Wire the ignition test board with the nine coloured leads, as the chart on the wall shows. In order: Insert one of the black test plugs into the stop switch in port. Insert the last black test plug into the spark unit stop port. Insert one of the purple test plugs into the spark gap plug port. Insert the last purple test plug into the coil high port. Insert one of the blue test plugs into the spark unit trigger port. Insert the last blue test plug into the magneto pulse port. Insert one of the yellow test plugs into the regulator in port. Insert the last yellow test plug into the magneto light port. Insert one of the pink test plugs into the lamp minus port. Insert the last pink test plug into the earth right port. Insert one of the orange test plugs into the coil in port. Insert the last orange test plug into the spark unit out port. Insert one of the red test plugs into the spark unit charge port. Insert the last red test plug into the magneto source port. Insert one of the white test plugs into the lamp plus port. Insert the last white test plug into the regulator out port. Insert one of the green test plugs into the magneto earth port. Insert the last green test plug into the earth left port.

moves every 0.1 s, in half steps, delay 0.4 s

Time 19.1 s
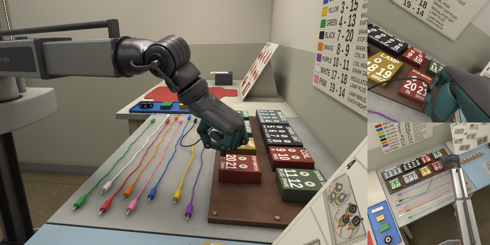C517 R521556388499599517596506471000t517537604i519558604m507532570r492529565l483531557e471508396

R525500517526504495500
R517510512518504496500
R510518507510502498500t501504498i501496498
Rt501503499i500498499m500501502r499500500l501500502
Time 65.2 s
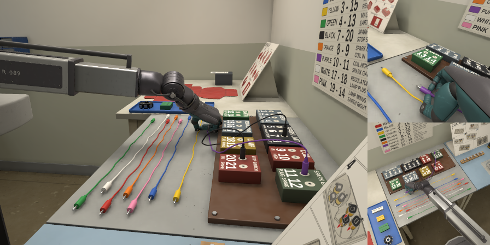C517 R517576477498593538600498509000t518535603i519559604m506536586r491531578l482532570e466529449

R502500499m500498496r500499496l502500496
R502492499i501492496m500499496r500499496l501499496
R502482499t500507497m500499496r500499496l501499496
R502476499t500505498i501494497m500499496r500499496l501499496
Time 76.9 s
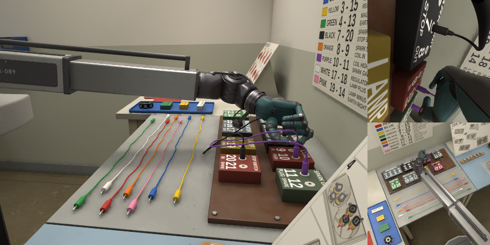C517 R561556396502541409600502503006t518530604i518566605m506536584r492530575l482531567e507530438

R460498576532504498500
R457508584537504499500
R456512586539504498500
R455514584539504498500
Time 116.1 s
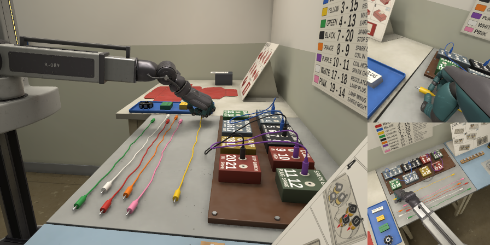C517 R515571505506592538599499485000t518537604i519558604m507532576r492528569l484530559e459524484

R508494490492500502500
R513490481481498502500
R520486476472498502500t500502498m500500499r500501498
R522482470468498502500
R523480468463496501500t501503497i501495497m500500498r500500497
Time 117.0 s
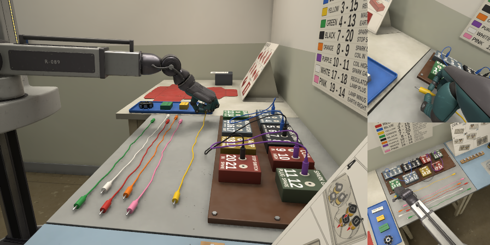C517 R519567500505598520599498487000t518537604i519558604m507533573r492529567l483531559e463519486

R524480465461496502500
R524478465461496502500t501509495i502491495
R524478465461498502500l501500500
R524478465460498503500
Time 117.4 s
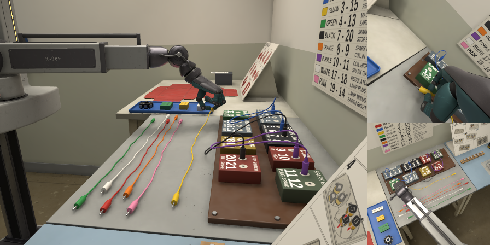C517 R524562491504600491599496490000t519537604i519558604m507533571r492529565l483531557e469514491

R522480466460496503500
R522482466461496502500
R524484465461498502500
R524486465461498502500
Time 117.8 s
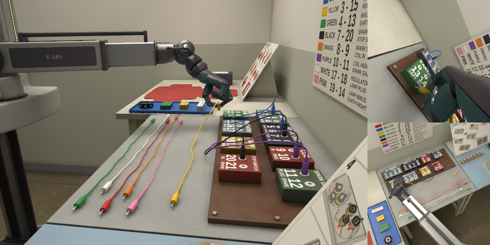C517 R529557483503593464600495494000t519537604i520557604m507533570r492529565l483531557e475512495

R524488465460496503500
R524492467461496502500
R523496468464496503500
R522502470466496502500
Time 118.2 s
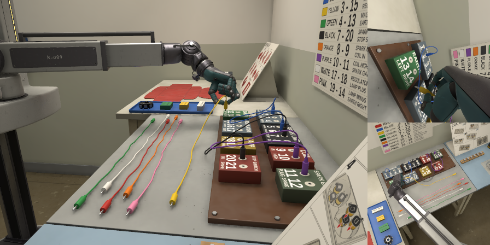C517 R534552475502579438600495497000t519537604i520557604m507533570r492529564l483531557e480513498

R519504474470498503500t500508495i500493496
R511514482481498502500i501492496
R506520489489498501500t501506496i501495497m500500499r500500498
R502514495t501504497i501496498m501500500
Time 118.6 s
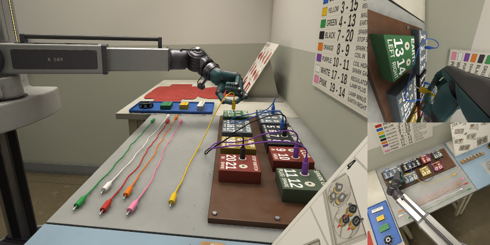C517 R539550467503558418600497501000t519537604i520557604m507533570r492529564l483531557e485518500

Rt500504497m500500501r500501499l501500502
R499500498500500500500m500500502
hold
hold
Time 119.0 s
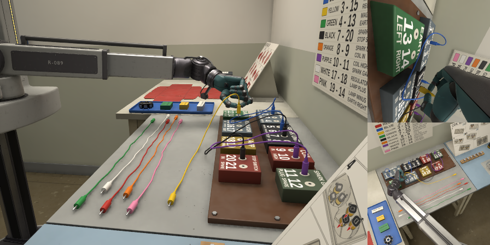C517 R542552463503544410600498503000t519537604i520557604m507533570r492529564l483531556e488525500

R502502499495500504500
R504504498493500508500
R504504498493500508500
R501504497492500506500
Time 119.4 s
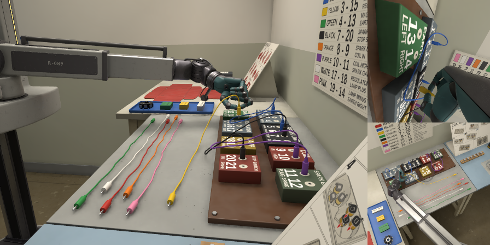C517 R542552463503543410600498503000t519537604i519558604m507533571r492529565l483531557e488526500

R499508498495500504500
R499510498
R501510497
R501510497
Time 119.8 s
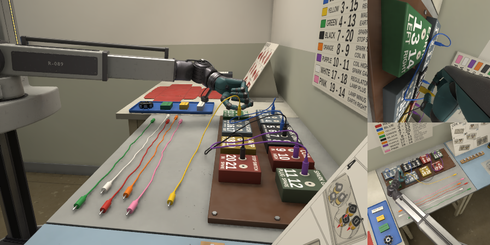C517 R542553463502540408600503503000t519537604i519558604m507533572r492529565l483531557e489527501

hold
hold
hold
hold
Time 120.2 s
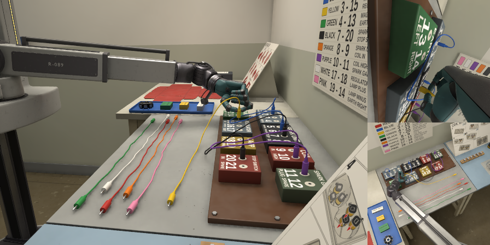C517 R542555463501537407600505503000t519537604i519558604m507533572r492529565l483531557e490529502

R502502499498500501500t500506496i501493496m500500502r499500500l501500502
R503502501t501509494i502490494m500500501r500500499
R502504499499500503500t501510494m500500499l500500501
R501508497m500500498r500500497
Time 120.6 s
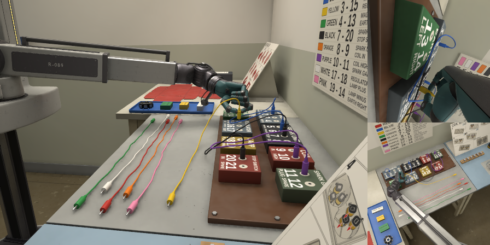C517 R542555463501538407600505503000t519537604i519558604m507533572r492529565l483531557e490530502

R501510497t501511493i500489493m500500498l501500500
R501510497t501513492i500488493
Rt502515490i500486491m500500499l501501500
Rt503517488i502485490
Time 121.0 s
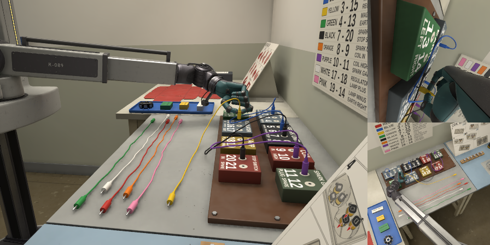C517 R543556463501536407600506503000t519537604i521557604m507533572r492529565l483530558e490530502

R500504496t504519485i503484489
Rt504521483i504483487
Ri504483488l501500500
hold
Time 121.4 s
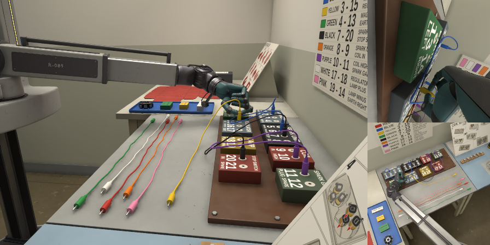C517 R543557463501536407600506503000t518537604i520556603m507533570r492529564l483531557e490531502

hold
R501506497498500496500
R499512498496500495500
R499514498
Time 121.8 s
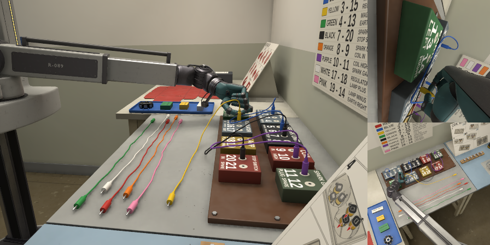C517 R543557463501537407600506503000t518537604i519556603m507533570r492529564l483531557e490531502

R501516497
hold
hold
hold
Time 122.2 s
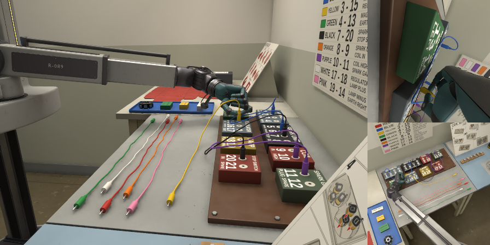C517 R542558463501535406600504503000t518538604i519556603m507533570r492529564l483531556e490533502

hold
hold
Rt503519484i503485490
R501502497t503518485i503486491
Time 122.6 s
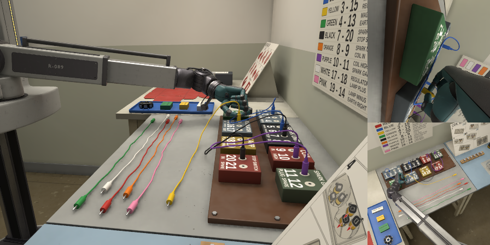C517 R542559464501535406600504503000t518538604i519556603m507533570r492529564l483531556e490534503

R501498497t503517486i502488492
R501496497t503516487i502488493
R501496497t503515487
Rt501511490i500492496m500500499
Rt500507494i500495498
hold
Rt500509493i501494497
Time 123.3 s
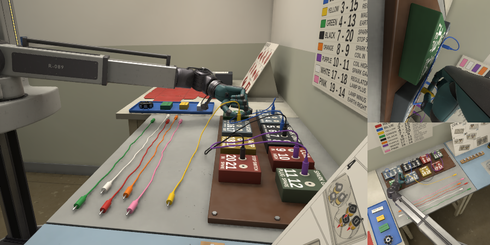C517 R542558463501535406600504503000t520538604i520556604m507533570r492529564l483531556e490533503

Rt500507494i501495497
Rt500503498i500498499l501500500
R501500497t500499500i500501500r500500499l500500499
Rr500500501l500500501
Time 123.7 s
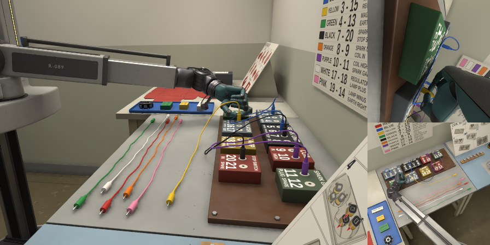C517 R542558463501535406600504503000t520537605i519557604m507532570r492529564l483531556e490533503

Rt500499500i500501500r500500501l500500501
Rt500499500r500500501
Rt500497500i499503501r500500499
Rt499493499i499508501m500501505r500500503l500500503
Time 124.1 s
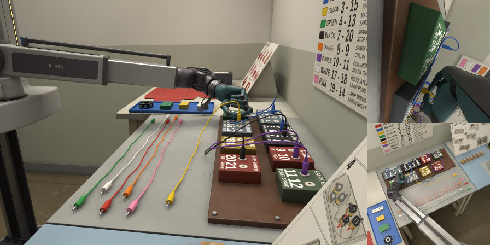C517 R543558463501535406600504503000t520536605i519558604m507532570r492529563l483531556e490533503

Rt499493500i499509501m500499508r499501507l500500504
Rt498497499i499505500m500502508r499501505l500501509
R499496498i500501500m499503509r499502509
R499476498t499501500i500499500m499503509
R501452497
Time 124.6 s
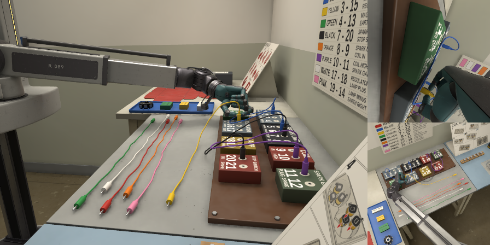C517 R543558463501535406600504503002t519531604i518564605m507533572r493529566l482531558e490533502

R499432494i500499500m500501504r500500503l500501505
R494426487500502500500m500501502r500500502
R481442463502504499500
R469466437504504498500
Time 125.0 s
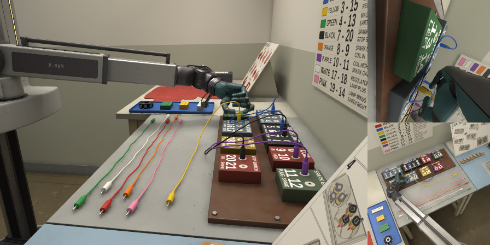C517 R542555463501535406600504503006t518529604i518566605m506535584r491531576l482532566e490532502

R458488418505504498500
R453504412505506498500
R450510406506506499500
R450512406506506499500
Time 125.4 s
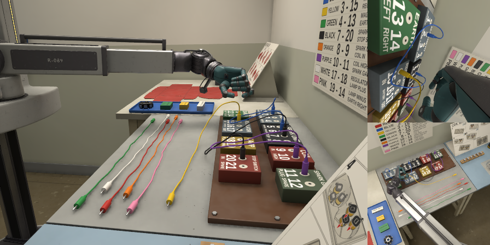C517 R540541458500536407600504501006t518530604i518566605m506536586r491531578l482532570e488519500

R451514408505506498500
R451514408505506498500
R449514409506506499500
R450514411506504499500
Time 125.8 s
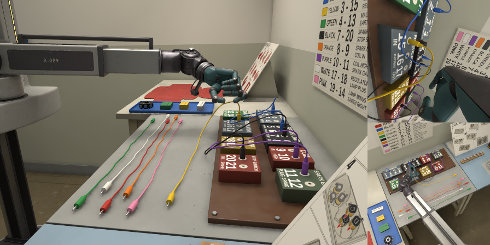C517 R529542439497540409600503498006t518530604i518566605m506536586r491531579l482532570e479518484

R452512410506504499500
R451512408506506499500
R449514409505506498500
R450514411504506498500
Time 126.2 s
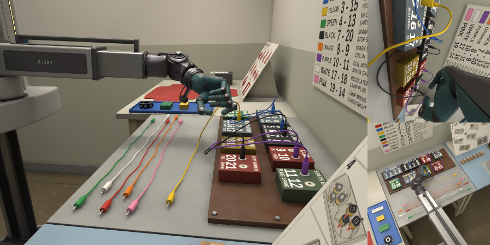C517 R519545419494544411600501494006t518530604i518566605m506536586r491531579l482532570e470519467

R451514408506506499500
R454516409506506499500
R458528418505506498500
R462542427504504498500
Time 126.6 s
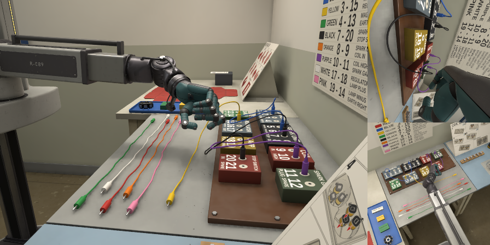C517 R508549399491548413600501490006t518530604i518566605m506536586r491531579l482532570e461520450

R467552438504504498500
R474554453
R482546464503502501500
R487534475
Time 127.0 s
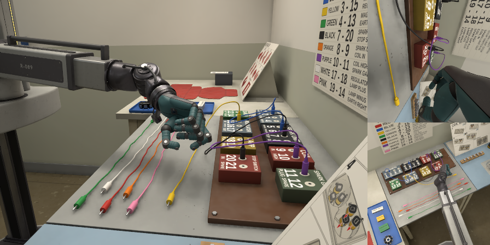C517 R498554380488552416599500486006t518530604i518566605m506536586r491531579l482532570e453522435

R494518487
hold
hold
hold
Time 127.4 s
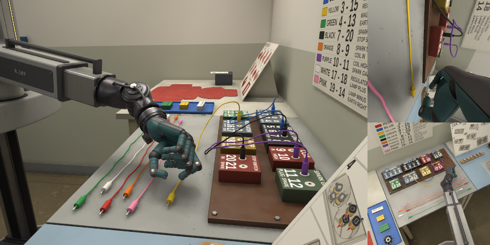C517 R493564370487554417599500484006t518530604i518566605m506536586r491531579l482532570e449530425

R502502499
R500504500
R500520500502500499500
R500538500
R500540500502498499500
R500532500
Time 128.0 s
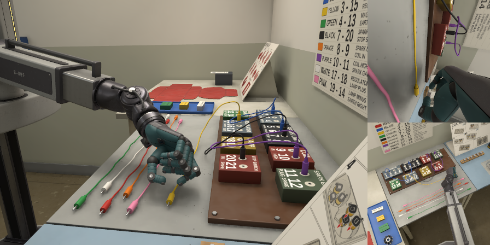C517 R492566369487554417599500484006t518530604i518566605m506536586r491531579l482532570e449532424

R500520500
hold
hold
Rt501503500i501496499
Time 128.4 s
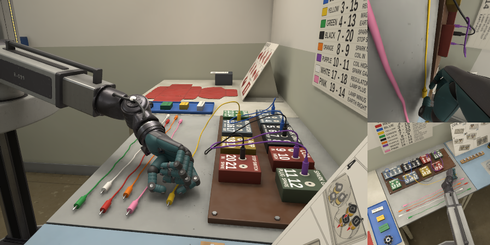C517 R492572369487555417599500485006t518530604i518566605m506536586r491531579l482532570e448537424

Rt501505500i501495499
hold
Ri501495499
Ri501495499
hold
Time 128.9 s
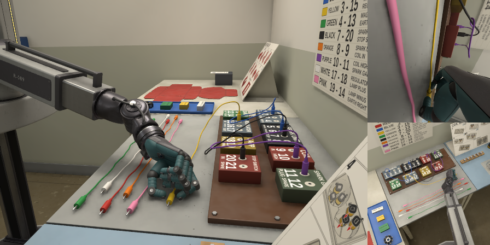C517 R492574370488555417599500485006t517530604i518566605m506536586r491531579l482532570e448539423

Rt500502500i501495499
Rt500503500i501495499
hold
Rt500499500i500499499
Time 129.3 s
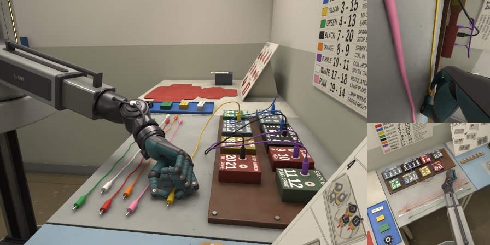C517 R492574370488555417599499485000t517535604i518562605m506536586r491531579l482532570e448539423

Rt501501499i501496498m500500499r500500498l500500499
Rt501504497i501494496m500498496r500499496l501499496
R500500500t501505497i501493496
R502494499t501505498i501493497m500498496r500499496l502499496
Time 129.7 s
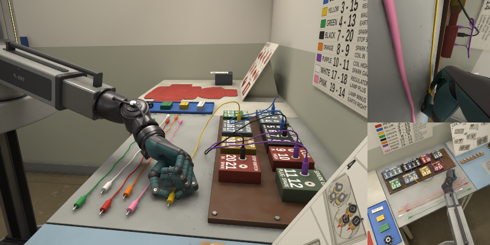C517 R492574370488555417599499485000t517536604i518561605m506536586r491531579l482532570e448539424

R502486499i501495498m500498496r500499496l502500496
R501480497t500503499i500498500m500499496r500499496l501500496
R500476500t500502499i500499500m500499496r500499496l500500497
R500474500m500499496r500499496
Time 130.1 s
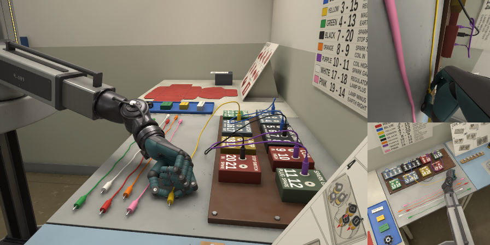C517 R492574370488555417599500485000t517536603i519559603m506534583r491530575l483531566e448538424

R502478499m500500497
Rr500500497
hold
hold
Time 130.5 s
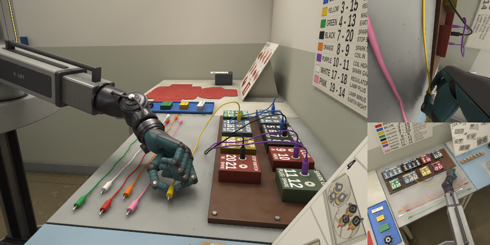C517 R492570370488555417599500485000t518536604i519559604m507533579r492529572l483531562e448535424

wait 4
R507484515504502500500
R512464532510502498500
R519448551518502496500m500500501r500501499l500500502
R524442566523502494500
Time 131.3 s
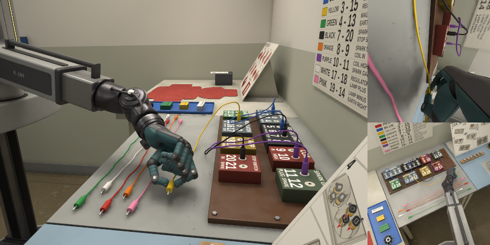C517 R492567370488555417599500485000t518536604i519559604m507533576r492529569l483531561e448533424

R530450579528502494500
R534464588530504493500t500503498i500497498r500500499l501500501
R538474593534504493500i501496498m500500499r500500497l501500500
R542480593536504492500t500504498m500500497r500500496l501500498
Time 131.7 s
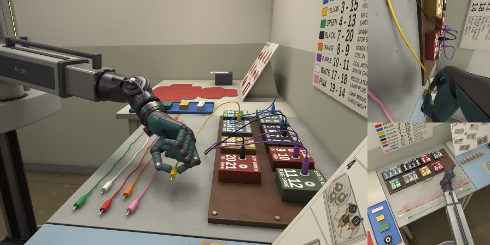C517 R494561376488561422599500484000t518536604i519559604m507533576r492529569l483531561e450525427

R546482596536504492500i501495498m500500496l501500497
R550484594536502492500t501505497i501495497m500500496r500500496
R552484590535502490500m500500497r500499496l501500498
R553484588535504490500t501506497i501495497
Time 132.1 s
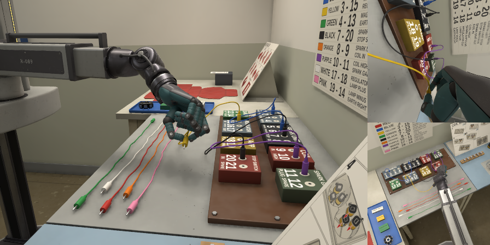C517 R501553396490577437598498482000t517536604i519559604m507533576r492530569l483531562e454513437

R556482589536504492500m500500498
R561484586538504491500
R566484582536504492500
R567484579536502492500
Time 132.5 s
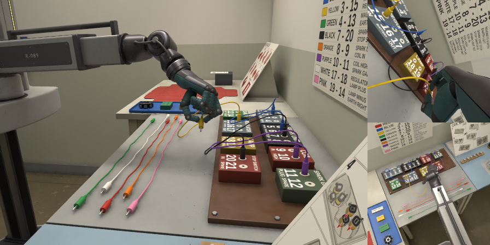C517 R511549417493591460598498479000t518537603i519558604m507533572r492529565l483531558e462505445

R571484578535502490500
R574486574537504490500
R580492569537504490500
R582500564535504490500
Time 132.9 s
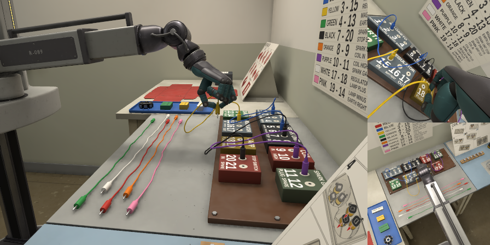C517 R523546438497599485597499476000t518537604i519558604m507533570r493529564l483531557e472499452

R587514559536504492500
R589526556536504492500
R591532549535504490500
R589532541533504491500
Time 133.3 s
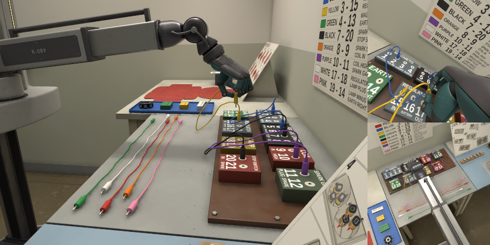C517 R539543455503599511596500473000t518537604i519558604m507533570r493529564l483531557e485497456

R585532532531504490500
R572530522525504493500
R548530513517502494500
R527530505509502496500
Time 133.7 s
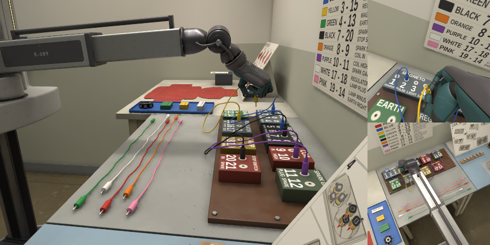C517 R558547469509593535596502471000t518537604i519558604m507533570r493529564l483531557e501503458

R511520499505502498500
Rt500504498
Rt500502499i500497499m500500502r499501500l501500502
Rm500500505r499501502l501500504
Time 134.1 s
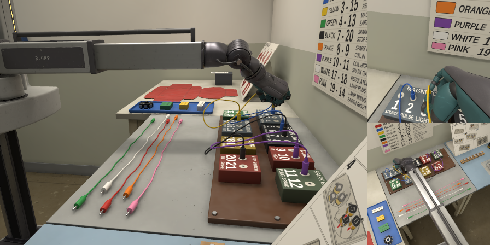C517 R573553476513585552595504470000t518537604i519558604m507533570r493529564l483531557e514512457

Rm500500506r499501503l500500505
Rr499500503
R499502498501500502500
R501506497502500505500
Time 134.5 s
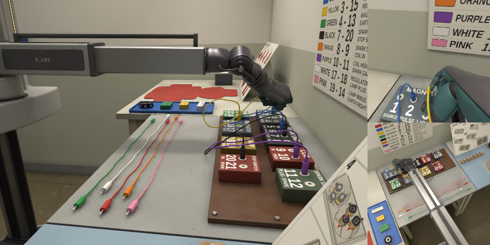C517 R574555477514583553595503470000t517537604i519559604m507533570r492529564l483531557e515515457

R501510497503500507500m500501502l501501502
R500510500
R500510500
R499512498
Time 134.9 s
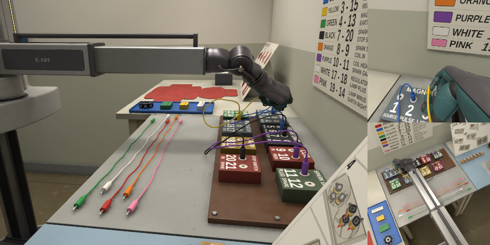C517 R574556477514583554595504470000t517536604i519559604m507533576r492529569l482531561e515515457

R501510497
hold
Rt500503499i501496498l501500501
Rt500504499m500500498r500500498l501500500
